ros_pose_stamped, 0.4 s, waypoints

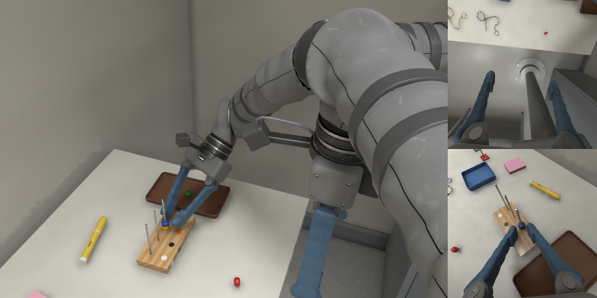R 660 -242 47, 51 49 -70, 70 -72 1, 23. L 414 38 305, 0 0 -100, -37 -93 0, 124. Camera 520 381 724, 4 -79 -62, -100 -5 0
right_pose: {position: {x: 0.6598, y: -0.2425, z: 0.0472}, orientation: {x: -0.854, y: -0.350, z: -0.358, w: 0.141}}
right_gripper: {position: 0.0225}
left_pose: {position: {x: 0.4144, y: 0.0378, z: 0.3053}, orientation: {x: 0.982, y: -0.188, z: 0.000, w: 0.001}}
left_gripper: {position: 0.1240}

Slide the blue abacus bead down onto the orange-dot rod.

right_pose: {position: {x: 0.6206, y: -0.2813, z: 0.1120}, orientation: {x: -0.854, y: -0.350, z: -0.357, w: 0.142}}
left_pose: {position: {x: 0.4143, y: 0.0378, z: 0.3053}, orientation: {x: 0.982, y: -0.188, z: 0.000, w: 0.001}}
